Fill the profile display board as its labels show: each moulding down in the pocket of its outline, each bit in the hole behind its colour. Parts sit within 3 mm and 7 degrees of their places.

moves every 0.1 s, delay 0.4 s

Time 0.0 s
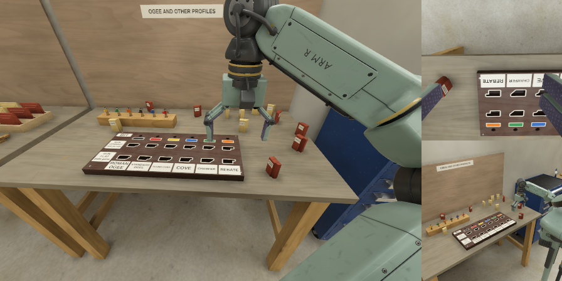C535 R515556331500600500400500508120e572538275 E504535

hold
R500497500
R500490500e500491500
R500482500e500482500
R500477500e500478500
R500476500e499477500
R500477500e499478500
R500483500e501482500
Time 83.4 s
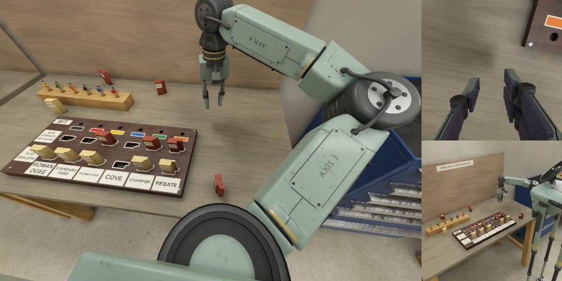C551 R504587364500600500400500502033e566546303 E509552

R549502532501541499500
R549504532501536500500
R546507530501529499500
R533511522501516499500
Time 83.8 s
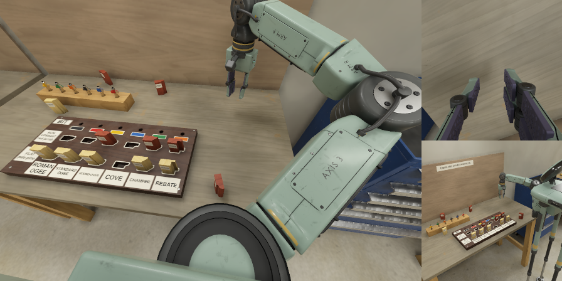C551 R526587378500600499421500562033e567544300 E509552

R521511515501506499500
R508506507
R501502502
hold
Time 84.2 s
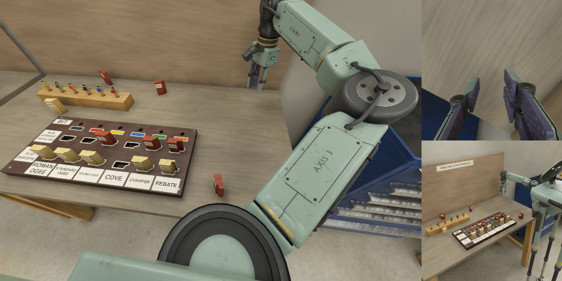C551 R546589390500600499460501592033e565545303 E509552

R499500500500500500500
hold
hold
R500500500
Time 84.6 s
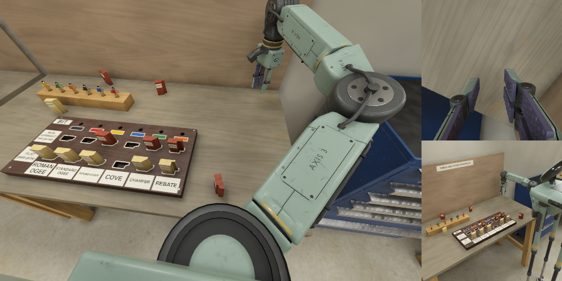C551 R550592393500600500463500593033e564547305 E509552

B500503500
B500507500
B501510500
B501514500
B501518500
B501521500
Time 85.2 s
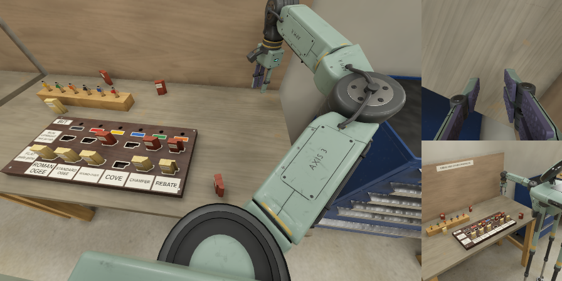C551 R550592393500600500463500593033e564547305 E509552

B502524500
B502527500
B502530500
B501534500
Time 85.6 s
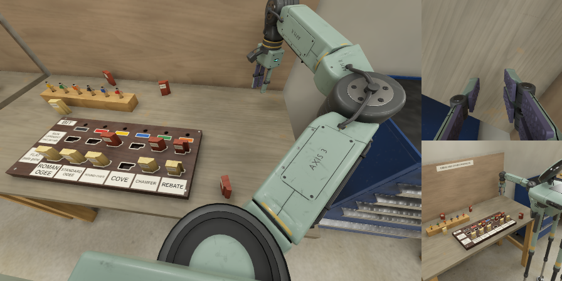C551 R550592393500600500463500593033e564547305 E509552

B502535500
B502538500
B502539500
B502540500
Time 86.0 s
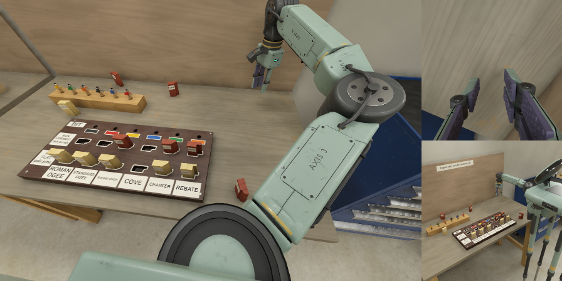C551 R550592393500600500463500593033e564547305 E509552

B503542499
B503543499
B503543500
B502544500
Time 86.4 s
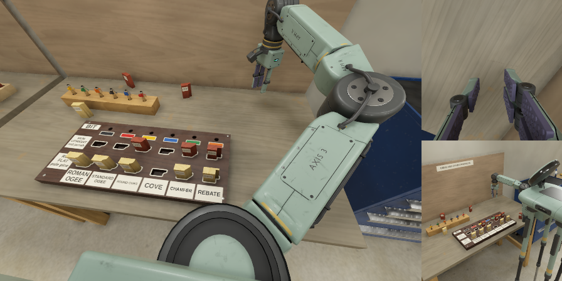C551 R550592393500600500463500593033e564547305 E509552

B502544500
B502544500
B503544500
B503542500
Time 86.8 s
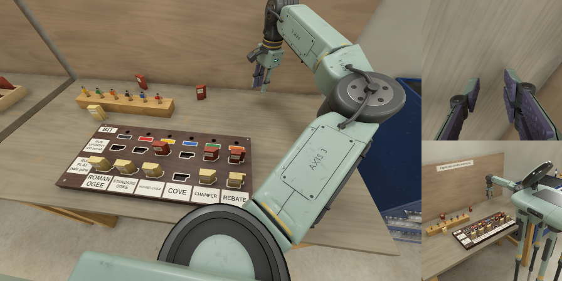C551 R550592393500600500463500593033e564547305 E509552

B503541500
B502539500
B502537500
B502534500
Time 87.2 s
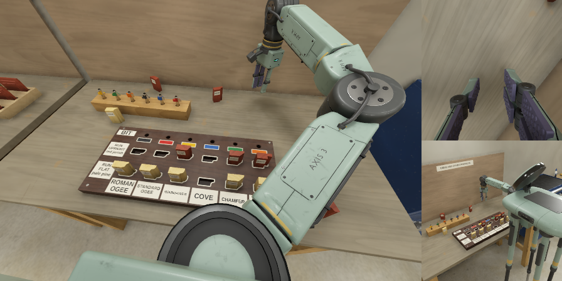C551 R550592393500600500463500593033e564547305 E509552

B502532500
B502530500
B501527500
B501524500
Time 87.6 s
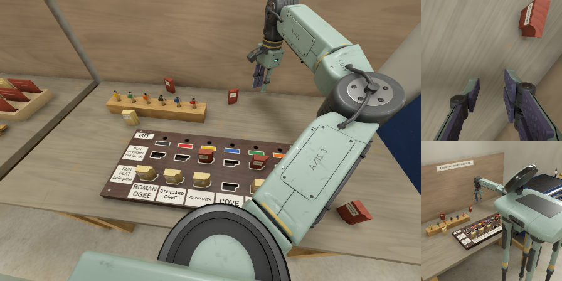C551 R550592393500600500463500593033e564547305 E509552

B501520500
B501517500
B501514500
B501510500
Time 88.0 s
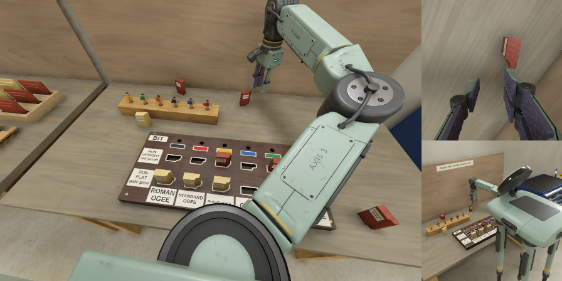C551 R550592393500600500463500593033e564547305 E509552

B500506500
hold
hold
hold
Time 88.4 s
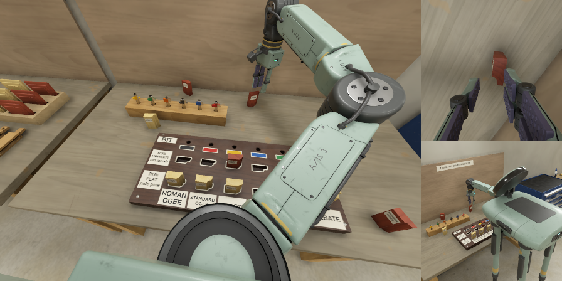C551 R550592393500600500463500593033e564547305 E509552

hold
hold
R499509502500506500500
R498518505500511500500
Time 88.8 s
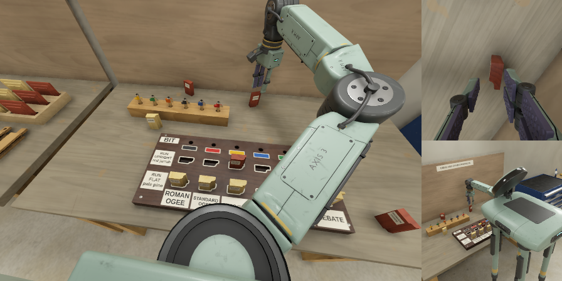C551 R550592393500600500463500593033e564547305 E509552

R498524504500508500500
R499523501500503500500
R500517500
R501511500501500500467
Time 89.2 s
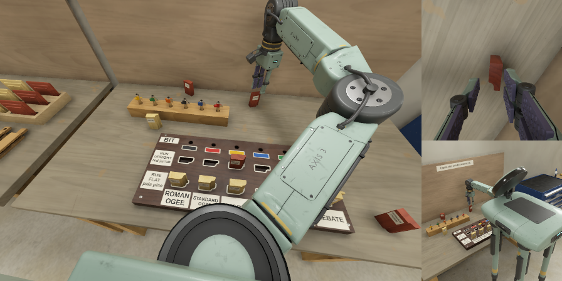C551 R550594394500600500468500595033e564548306 E509552

R500507500
R500503500
R500501500
hold
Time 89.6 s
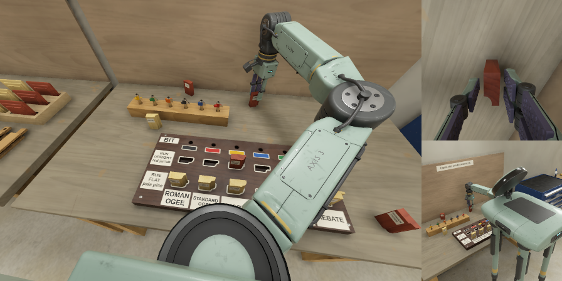C551 R549603394500600500473500596033e565552306 E509552

hold
hold
hold
hold
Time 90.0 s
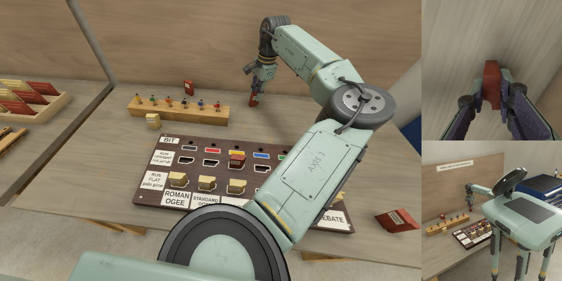C551 R550604394500600500473500596018e566553306 E509552

hold
hold
R501500500
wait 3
R500488499
R499475495500501500500
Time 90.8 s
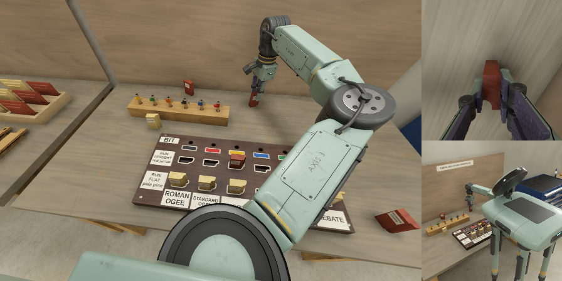C551 R550604394500600500473500596018e566553306 E509552

R498464486500503500500
R497460476499505500500
R496463463499507501500
R495472452499508501500
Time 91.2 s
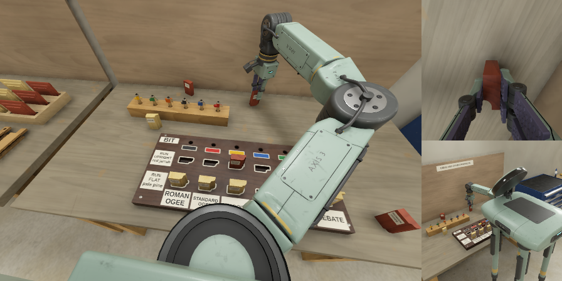C551 R550601394500600500473500596018e566552305 E509552

R494480444499508500500
R494488441499508500500
R494494440499508501500
R493498438499508501500
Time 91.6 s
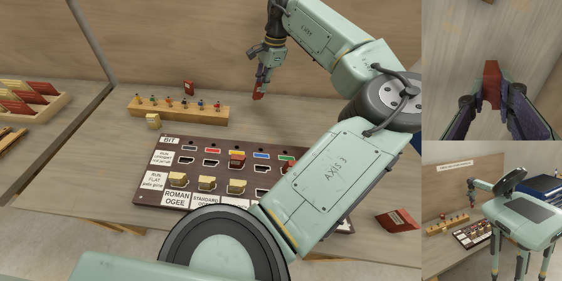C551 R548585381500600501481499598018e569543297 E509552

R493500438498508501500e516505452
R493502437498509501500e516512453
R494505438499509501500
R493508438499508501500
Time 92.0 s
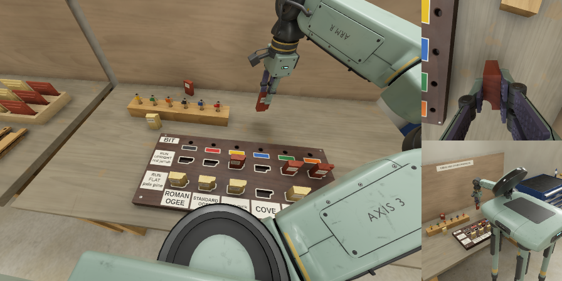C551 R545580356501600501493499600018e577537275 E509552

R493513442499507501500
R494519449498506501500
R496523464498504501500
R498523481499502500500
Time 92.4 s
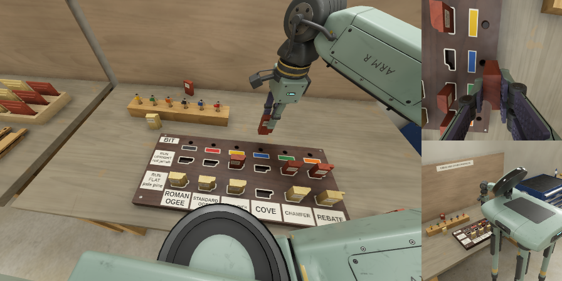C551 R542581329501600501506499600018e583539253 E509552

R499519492
R499511497
R500505500
hold
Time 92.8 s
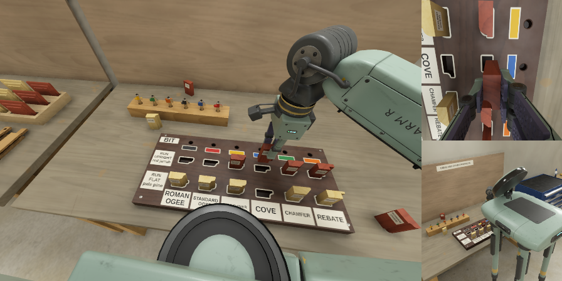C551 R540589310500600500513500599018e584545234 E509552

R500500500
hold
hold
R500501500
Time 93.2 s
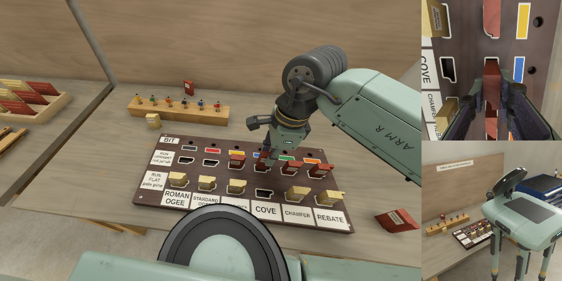C551 R540594309501600500514500599018e585547232 E509552

R500503500
R500505500
R500505500
R500505500
R501505500e499499498
R501504500
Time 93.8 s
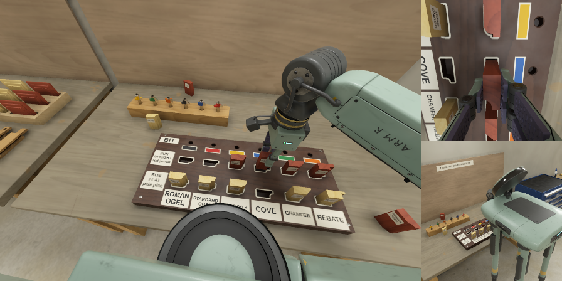C551 R540595309501600500513500599018e585548232 E509552

R500504500
R499505500
R500505500
R500505500
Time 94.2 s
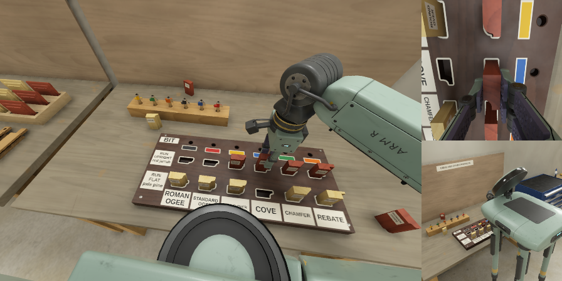C551 R540597308501600500514500599018e585548232 E509552

R500505500
R500505500
R500504500
R500502500
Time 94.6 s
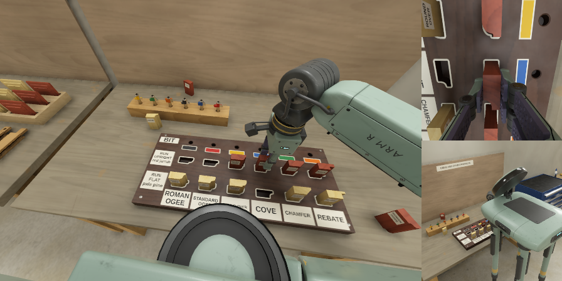C551 R540599309501600500513500599018e585549232 E509552

hold
R500500500
hold
R500500500500500500510
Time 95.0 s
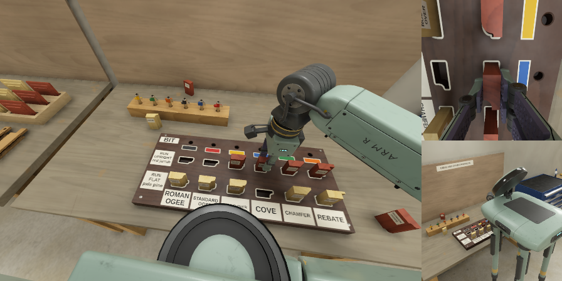C551 R540601308501600500513500599018e586550232 E509552

R500500500500500500509
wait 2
R500498500500500500512
R500487500
R500475500
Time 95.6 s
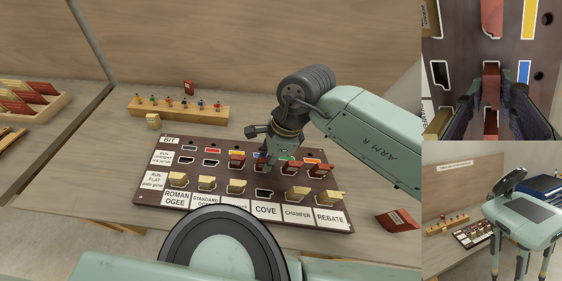C551 R540601309501600500513500599026e586550232 E509552

R499470501
R497471505
R490481516500501500500
R481491529500502501500
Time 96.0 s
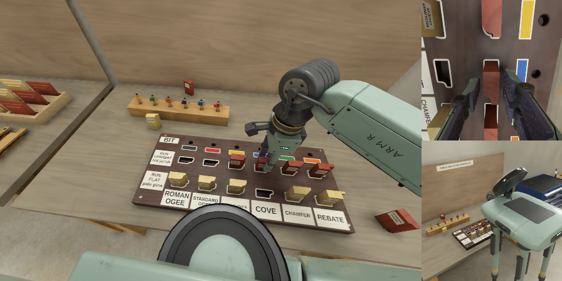C551 R540597308501600500514500599035e585549232 E509552

R473497542501505501500e499490553
R469499550503508501500e496494561
R466500553503509501500e493500566
R466500552503510501500e489502563
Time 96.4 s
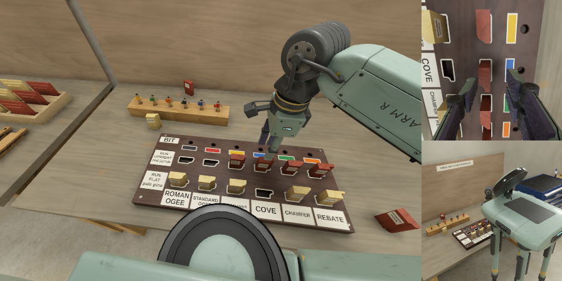C551 R537587314500600500515500599039e584543236 E509552

R465500554504510501500e484503562
R466500553504510501500e481507558
R466500553504510502500e476504554
R466500553504510502500e472498547
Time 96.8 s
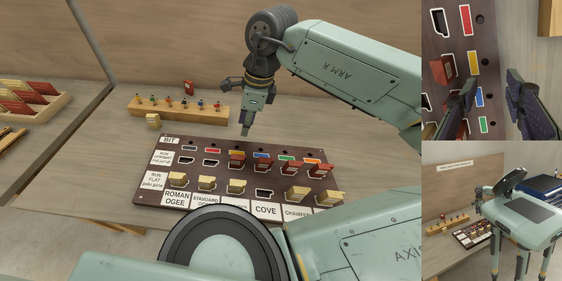C551 R523586335499600502526498597039e582539262 E509552

R466500553504510502500e470507548
R466500553504510502500e468513547
R466500555504510502500e464508543
R466500554504510502500
